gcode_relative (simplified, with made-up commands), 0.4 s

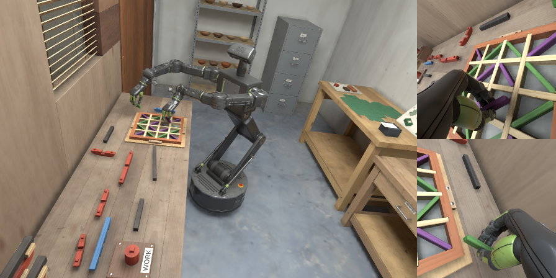R 625 -368 94, -1 0 -100, 100 5 -1, 7, tips 15 35 124, 24 56 125, 6 57 125, -11 42 58, -22 42 52. L 527 -138 65, 5 10 -99, -99 -9 -5, 6, tips 15 -35 125, 24 -56 126, 6 -57 126, -10 -42 57, -22 -41 53. Base. Camera 1470 1150 984, -61 -57 -54, -74 66 14

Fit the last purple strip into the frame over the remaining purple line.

T1 G91 G1 X0.0 Y0.0 Z0.0 A0.0 B0.0 C0.0 S0.0
T2 G91 G1 X14.1 Y-0.7 Z-3.2 A0.2 B-0.8 C2.7 S0.0
